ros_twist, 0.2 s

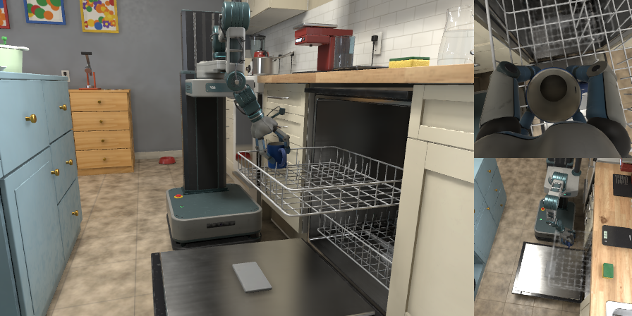R 485 183 599, 8 52 -85, 59 -71 -38, 77, tips 0 -42 157, 44 0 157, 0 54 157, -51 0 157. Camera 1673 -328 869, -94 27 -22, 27 96 0

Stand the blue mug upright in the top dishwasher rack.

twist: {linear: {x: 0.000, y: 0.001, z: -0.047}, angular: {x: 0.00, y: 0.00, z: 0.00}}
gripper: {position: 0.062}
thumb: {thumb_x: 0.000, thumb_y: 0.000, thumb_z: 0.000}
index: {index_x: 0.005, index_y: 0.000, index_z: -0.002}
middle: {middle_x: 0.000, middle_y: 0.002, middle_z: -0.005}
ring: {ring_x: 0.000, ring_y: 0.000, ring_z: -0.005}
